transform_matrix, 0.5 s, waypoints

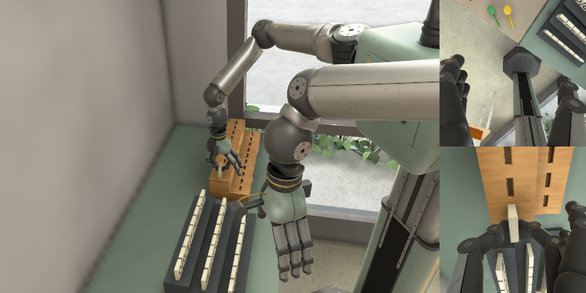R 396 -475 922, -2 0 -100, -88 47 2, 6, tips 0 -12 144, 23 79 145, 0 12 146, -23 79 145. L 478 164 1250, 0 0 -100, 0 -100 0, 126, tips 0 76 145, 23 -74 147, 0 -74 147, -23 -74 147. Base. Camera 712 567 1796, -24 -78 -58, -95 31 -2
right matrix: -0.474 -0.880 -0.023 0.396 -0.881 0.474 -0.004 -0.475 0.014 0.019 -1.000 0.922; gripper: 0.006; thumb: 0.000 -0.012 0.144; index: 0.023 0.079 0.145; middle: 0.000 0.012 0.146; ring: -0.023 0.079 0.145
left matrix: 1.000 0.000 -0.002 0.478 0.000 -1.000 0.001 0.164 -0.002 -0.001 -1.000 1.250; gripper: 0.126; thumb: 0.000 0.076 0.145; index: 0.023 -0.074 0.147; middle: 0.000 -0.074 0.147; ring: -0.023 -0.074 0.147
base: 0.000 0.000 0.000

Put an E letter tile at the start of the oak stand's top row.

right matrix: -0.473 -0.881 -0.025 0.396 -0.881 0.474 -0.004 -0.475 0.015 0.020 -1.000 0.922; gripper: 0.011; thumb: 0.000 -0.014 0.145; middle: 0.000 0.014 0.147
left matrix: 1.000 -0.001 -0.001 0.478 -0.001 -1.000 0.000 0.164 -0.001 0.000 -1.000 1.250
